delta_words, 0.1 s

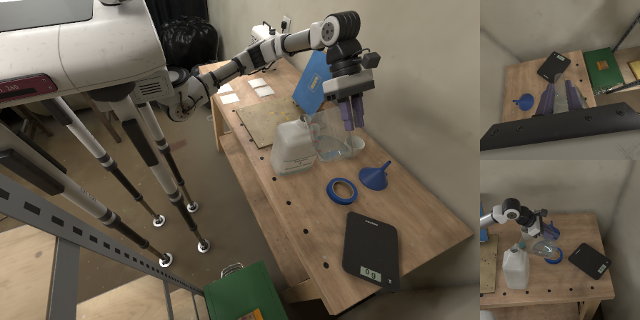R 290 356 381, 27 73 -62, -91 -1 -41, 22. Camera 1624, 0 80 60, 100 0 0

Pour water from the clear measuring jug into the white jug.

R left 3 up 9 away 14 tipnear 4 cw 1 tipright 1 close 22
